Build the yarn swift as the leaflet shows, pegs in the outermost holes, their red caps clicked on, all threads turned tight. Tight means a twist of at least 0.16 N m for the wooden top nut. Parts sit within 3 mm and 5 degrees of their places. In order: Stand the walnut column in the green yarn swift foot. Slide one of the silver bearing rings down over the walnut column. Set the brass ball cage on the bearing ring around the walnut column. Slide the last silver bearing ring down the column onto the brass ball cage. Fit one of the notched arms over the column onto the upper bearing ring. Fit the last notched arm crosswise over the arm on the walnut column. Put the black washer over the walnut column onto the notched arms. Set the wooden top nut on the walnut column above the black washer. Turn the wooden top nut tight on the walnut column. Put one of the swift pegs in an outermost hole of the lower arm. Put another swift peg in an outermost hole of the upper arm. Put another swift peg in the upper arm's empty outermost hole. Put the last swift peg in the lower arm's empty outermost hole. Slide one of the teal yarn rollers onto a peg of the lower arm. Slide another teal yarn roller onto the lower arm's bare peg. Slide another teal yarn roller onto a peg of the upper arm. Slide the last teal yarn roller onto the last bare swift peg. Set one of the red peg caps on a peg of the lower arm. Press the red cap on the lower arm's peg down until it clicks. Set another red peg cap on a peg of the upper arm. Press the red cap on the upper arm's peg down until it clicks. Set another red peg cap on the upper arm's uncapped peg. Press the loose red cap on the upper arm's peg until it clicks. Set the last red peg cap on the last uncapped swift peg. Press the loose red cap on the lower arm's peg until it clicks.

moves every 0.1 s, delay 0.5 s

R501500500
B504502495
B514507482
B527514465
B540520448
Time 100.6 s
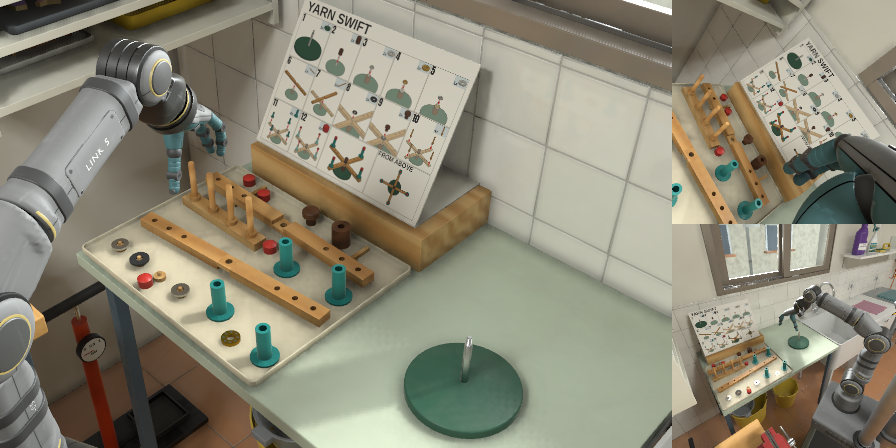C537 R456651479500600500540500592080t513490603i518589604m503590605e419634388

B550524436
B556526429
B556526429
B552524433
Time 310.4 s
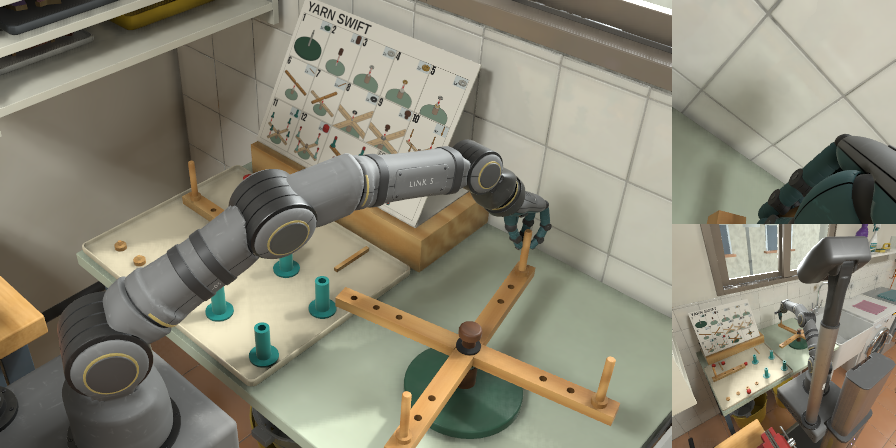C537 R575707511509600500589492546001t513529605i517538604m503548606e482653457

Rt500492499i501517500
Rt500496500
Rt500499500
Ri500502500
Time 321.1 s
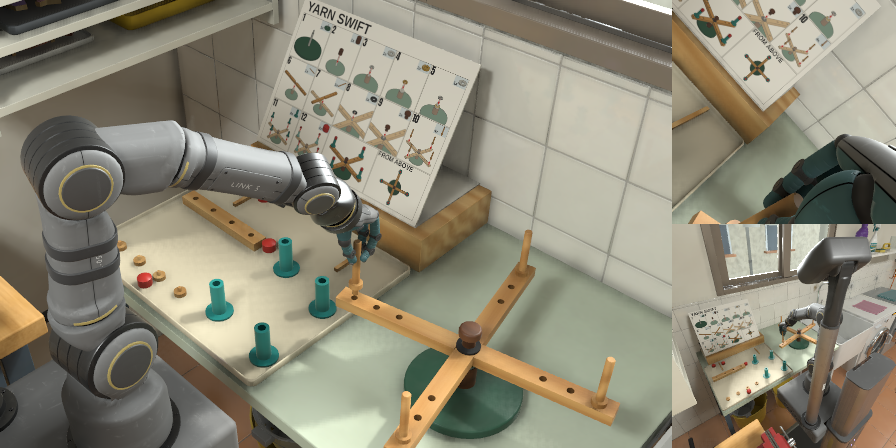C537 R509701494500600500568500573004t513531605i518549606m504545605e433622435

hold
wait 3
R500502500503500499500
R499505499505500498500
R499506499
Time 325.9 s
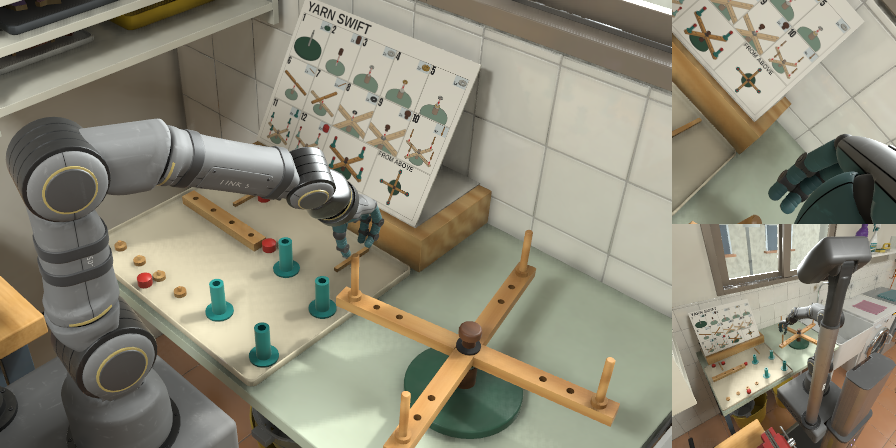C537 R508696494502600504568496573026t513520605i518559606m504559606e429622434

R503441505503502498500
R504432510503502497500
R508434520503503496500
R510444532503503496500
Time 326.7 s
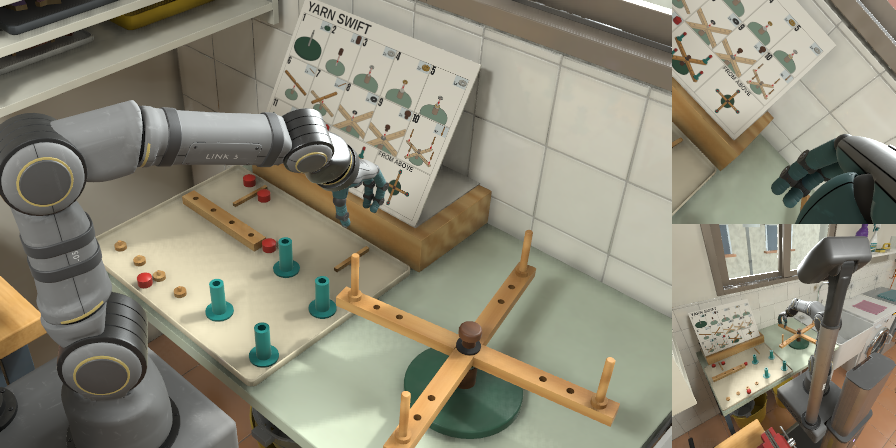C537 R509676497505600507569492571037t512514605i518565606m504564606e423622437

R479566519504503495500
R476568511504503496500
R476565504504503496500
R478559501503502496500
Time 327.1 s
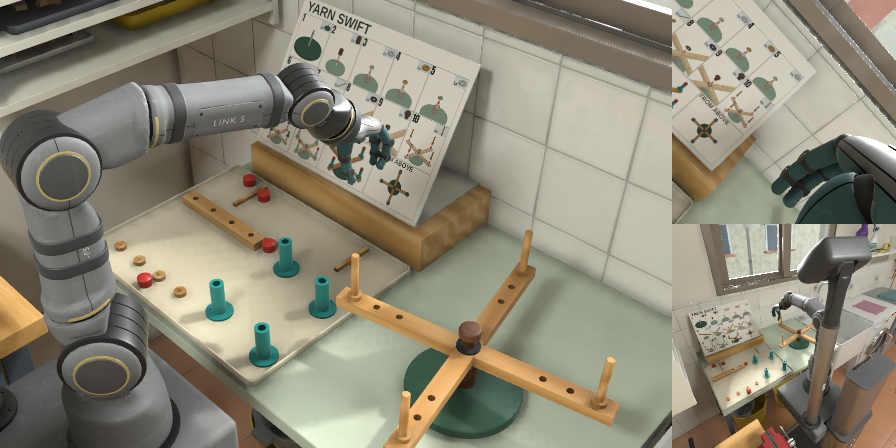C537 R511673510509599510572486569038t512514605i518565606m504564606e427622439

R480555498503502497500
R481554497503502497500
R482554497502502498500
R485549496
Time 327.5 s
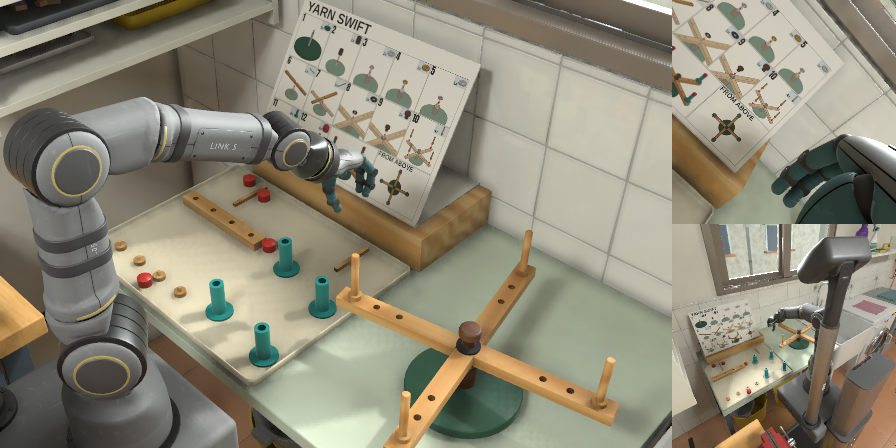C537 R504693515514598514573480565038t512514605i518565606m504564606e428622440

R490541497501501499500e505507527
R494527497e506504517
hold
hold
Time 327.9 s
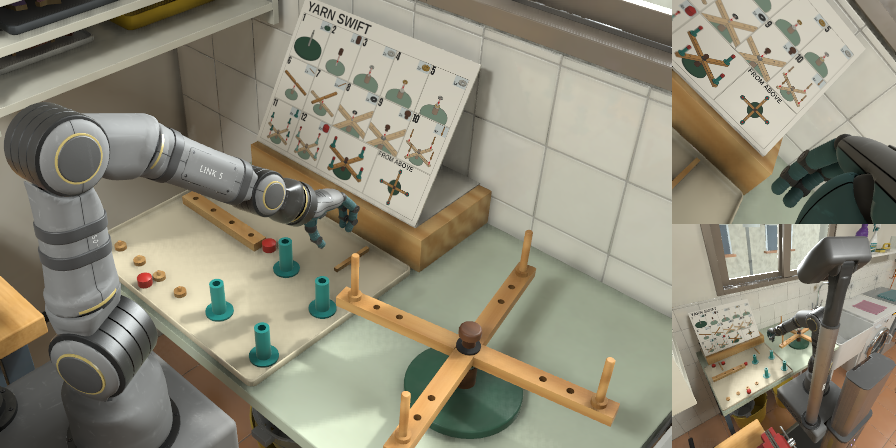C537 R498710514519597517574475563038t512514605i518565606m504564606e426623447

hold
hold
R501500500
hold
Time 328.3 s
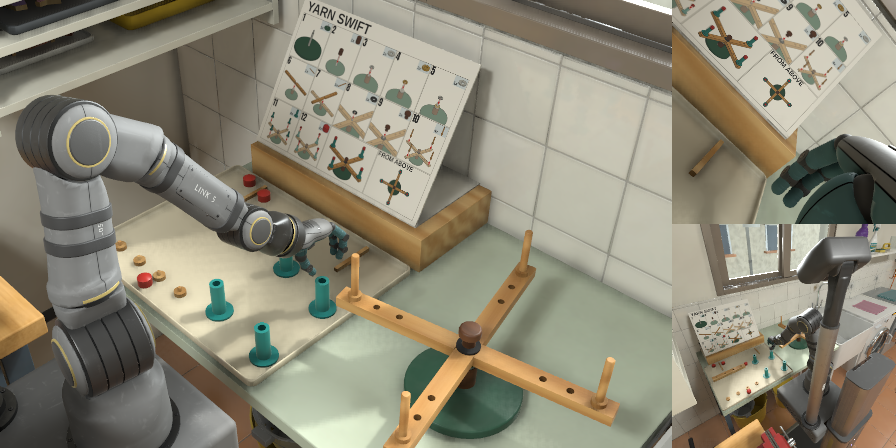C537 R496720513520596517574474562038t512514605i518565606m504564606e427625454

hold
R500508500
R500517500499500500500
R499526500
R500530500t500504500i500495500m500497500
R500528500t500506500i500493500m500494500
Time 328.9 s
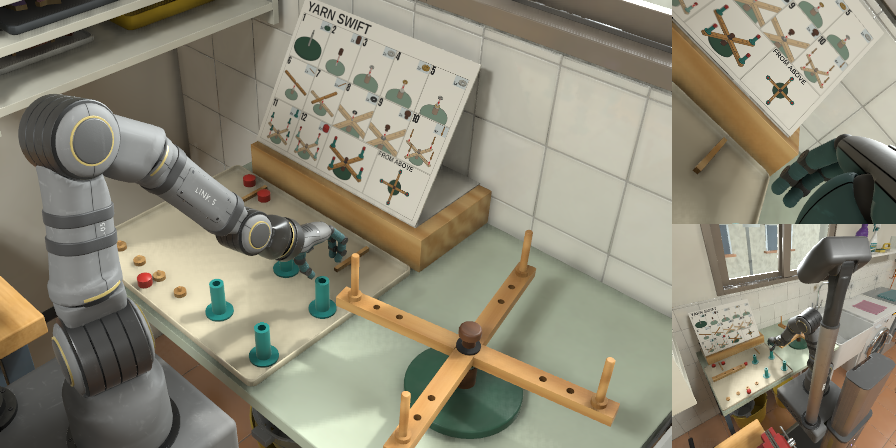C537 R496721513520596517574474562038t512514605i518565606m504564606e427625455

R500523499t500506500i500493500
Rt500505500i500492500m500494500
R500507499t500504500i500492500m500494500
Rt500504500i500492500m500494500
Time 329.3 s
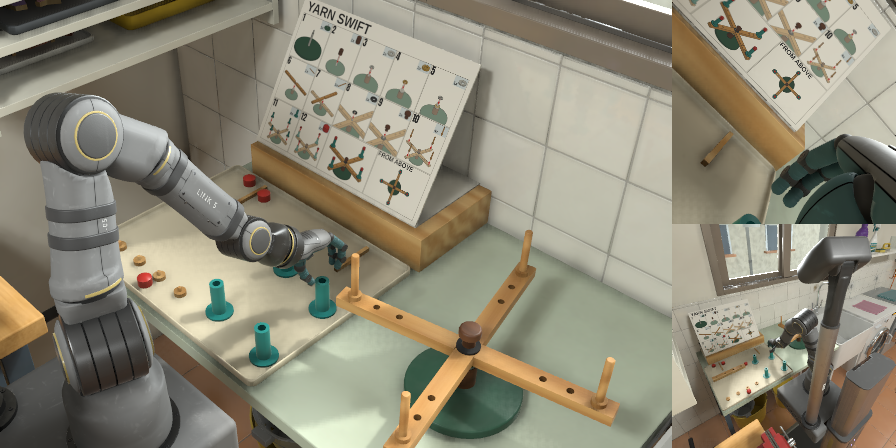C537 R495727513520597516574474562037t513515605i518564606m504564606e427627462

Rt500505500i500496499m500494500
Rt500499500i499498499m500494500
Rt500503499i499494498m500498499
Rt501509498i499491498m500498498
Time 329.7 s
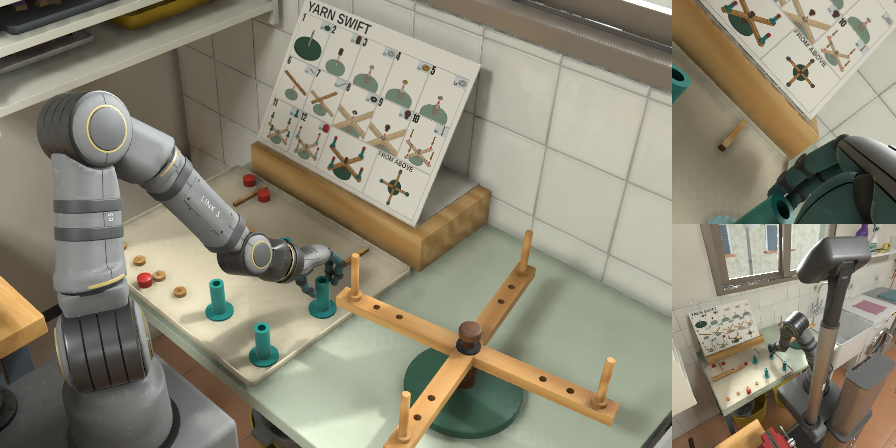C537 R495733513520597516574474562022t513521605i518555606m504557606e427630468

Rt501515496i500489497m500498498
Rm500497498
Rm500496499
Ri499490496
